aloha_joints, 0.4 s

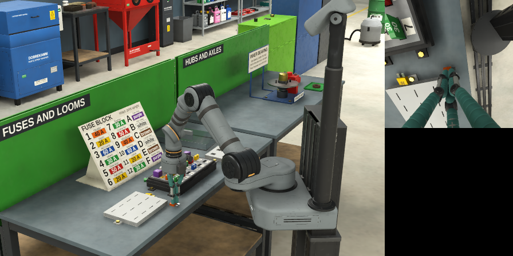R joints -29 83 43 104 -9 38 -151, 420 -225 840, 0 1 -100, -100 5 0, 2. Torso joints 748. Base. Camera 426 1730 1875, -4 -94 -35, -100 4 0
[-0.511, 1.451, 0.750, 1.817, -0.163, 0.671, -2.644, 0.01, 0.748, 0.000, 0.000, 0.000]

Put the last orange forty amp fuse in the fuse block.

[-0.471, 1.415, 0.720, 1.805, -0.176, 0.718, -2.782, 0.35, 0.747, 0.000, 0.000, 0.000]
